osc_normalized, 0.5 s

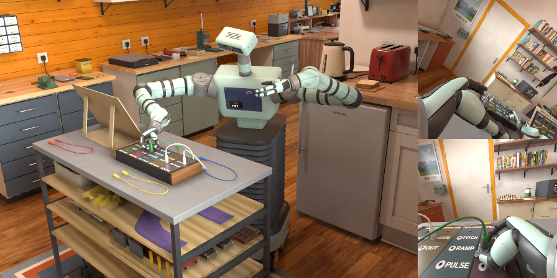R 688 -229 56, 58 55 -60, 76 -64 15, 1, tips 20 30 90, 16 48 92, 5 38 52. L 514 188 301, -3 -98 -17, -99 0 13, 81, tips 13 10 103, 18 -89 104, 3 -89 105. Base. Camera 2206 635 748, -87 -35 -35, -36 93 -4

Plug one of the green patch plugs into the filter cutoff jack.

[0.002, -0.002, -0.043, 0.000, 0.000, 0.000, 1.00, 0.000, 0.002, 0.001, 0.000, 0.000, 0.000, 0.000, 0.000, 0.000, -0.001, 0.002, 0.000, 0.000, 0.000, 0.000, -1.00, 0.000, 0.000, 0.000, 0.000, 0.000, 0.000, 0.000, 0.000, 0.000, 0.000, 0.000, 0.000]
